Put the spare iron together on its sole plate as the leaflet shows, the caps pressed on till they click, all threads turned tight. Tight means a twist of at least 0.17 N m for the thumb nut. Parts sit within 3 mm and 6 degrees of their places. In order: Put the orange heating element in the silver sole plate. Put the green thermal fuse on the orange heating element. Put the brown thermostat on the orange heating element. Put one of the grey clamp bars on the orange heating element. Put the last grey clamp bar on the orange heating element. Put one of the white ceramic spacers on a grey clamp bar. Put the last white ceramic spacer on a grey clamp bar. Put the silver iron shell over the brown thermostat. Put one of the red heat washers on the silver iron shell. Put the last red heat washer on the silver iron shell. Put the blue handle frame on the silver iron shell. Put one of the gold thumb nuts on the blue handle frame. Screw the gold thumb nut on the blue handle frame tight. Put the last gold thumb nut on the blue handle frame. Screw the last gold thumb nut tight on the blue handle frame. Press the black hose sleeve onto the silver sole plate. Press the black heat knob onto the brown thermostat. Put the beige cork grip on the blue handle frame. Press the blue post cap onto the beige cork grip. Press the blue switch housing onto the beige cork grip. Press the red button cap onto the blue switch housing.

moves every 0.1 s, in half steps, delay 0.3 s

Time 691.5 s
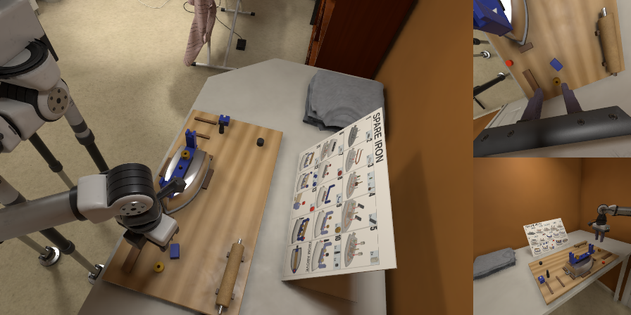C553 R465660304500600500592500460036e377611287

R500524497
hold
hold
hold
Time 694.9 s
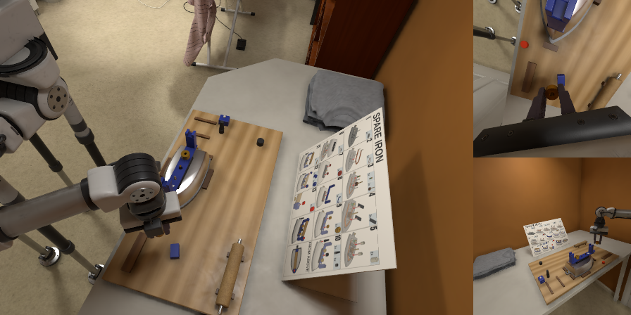C553 R465659314500600500593500536024e379614286

R504456561500426500500e536468505
R504464561500426500500e534456508
R506470562500428500500e538468506
R506480562500428500500
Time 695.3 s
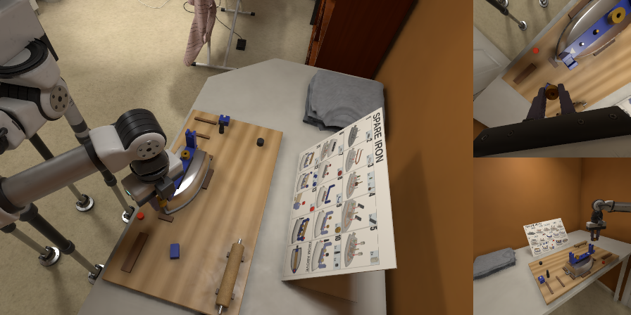C553 R466648327500600500563500578024e385605287

R506490562502426501500
R503510562500426500500
R503532560500430500500
R504560548500444500500
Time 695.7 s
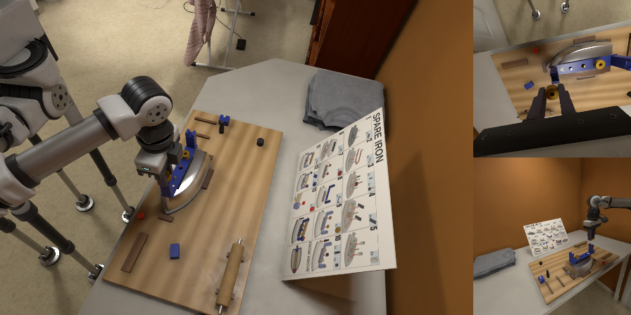C553 R467643339500600499516501599024e393599288

R503576532500462500500
R502568517500480500500
R501546506500492500500
R500524500
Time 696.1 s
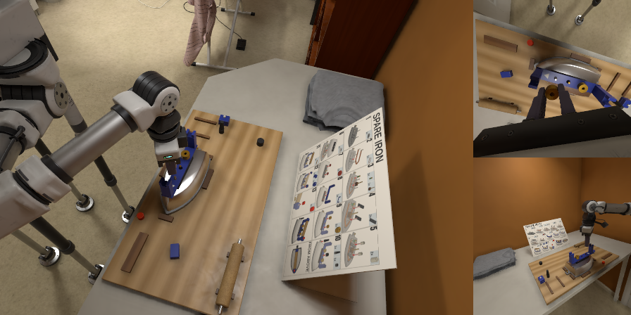C553 R468651350500600500472500596024e404606288

hold
R500500500
hold
hold
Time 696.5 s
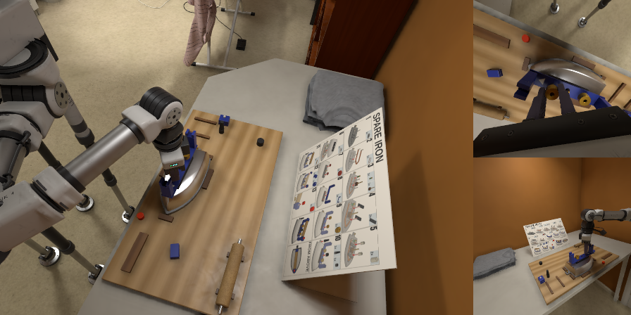C553 R468660352500600499466500594024e406611287

hold
R500500500
R500502500
R502506501
R500510503
R500512503500502500500
R499512502
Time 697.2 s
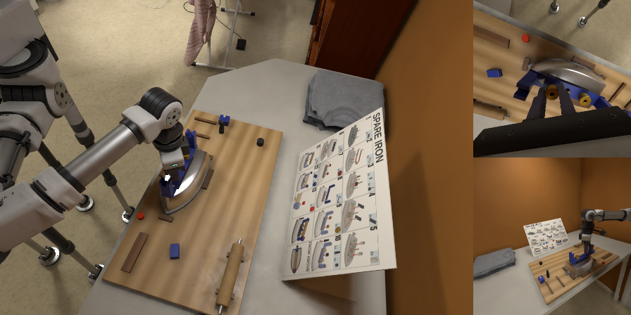C553 R468660352500600499466500594024e406612287

R500512500
R500512500
R500512500
R500510500
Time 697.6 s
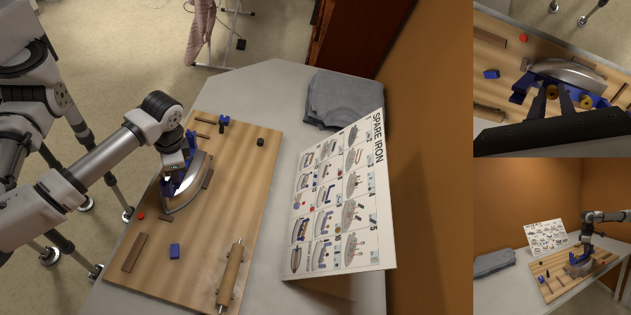C553 R468662352500600500467500594024e406613287

R500500500
hold
hold
hold
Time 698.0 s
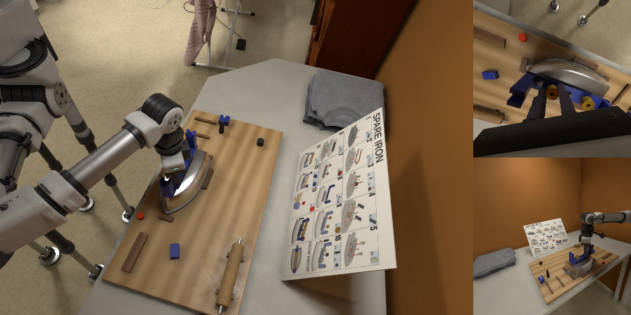C553 R468664352500600499467500594024e406613287

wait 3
R500502500502506501500
R500502500502542501500
R500502500500582500500
R500502500500606500500
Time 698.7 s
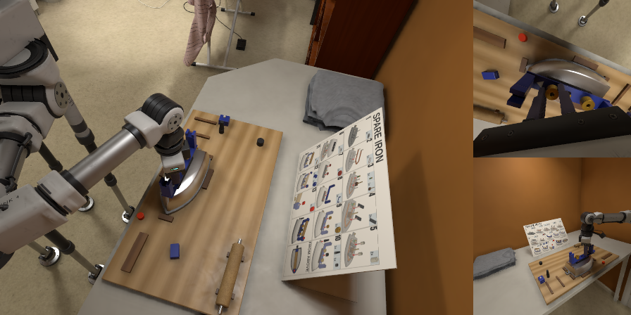C553 R468664352500600500467500594024e406613287

R500502500501610498500
R500502500501610498500
R500502500500610500500
R499502502500612500500
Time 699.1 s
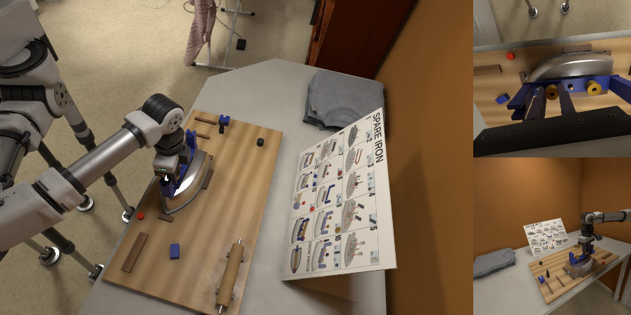C553 R468664352500600500523500597024e405611287

R499502502501612498500
R499500502501610498500
R502500501501610498500
R502500501501610498500
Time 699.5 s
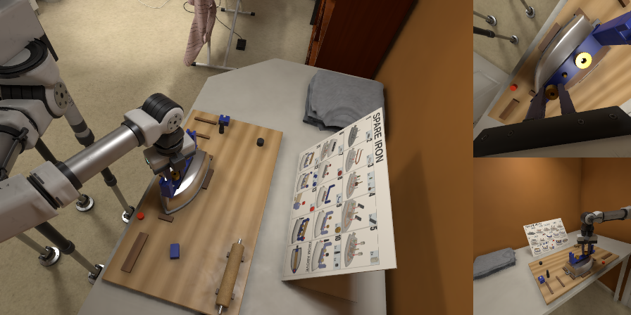C553 R468664352500600499585500553023e405605288

R502500501501610498500
R502500501501610498500
R500500503501610498500
R500500503501610498500
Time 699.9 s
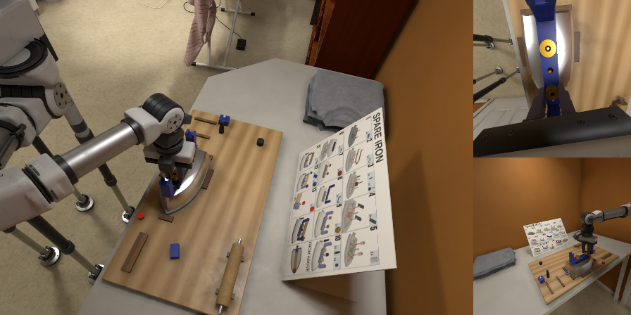C553 R468664352500600499598500478023e404599289

R502500501501610498500e498474509
R502500501500610500500
R502500501500610500500e503500500
R502500501500610500500e502510497
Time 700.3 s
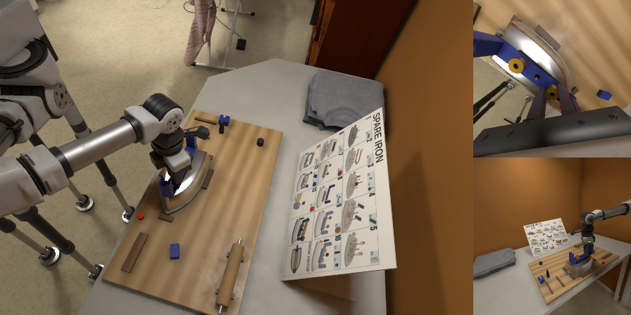C553 R468664352500600499554500416023e403593290

R502500501501610498500
R502500501500610497500e500502500
R502500501500610500500e502508497
R500500503500610500500
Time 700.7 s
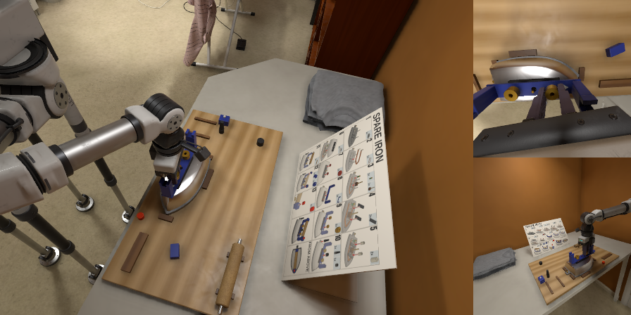C553 R468664352499600499480499402023e403591291

R500500503500610500500e502506497
R502500501500610500500e502510497
R502500501501610498500
R502500501501610498500
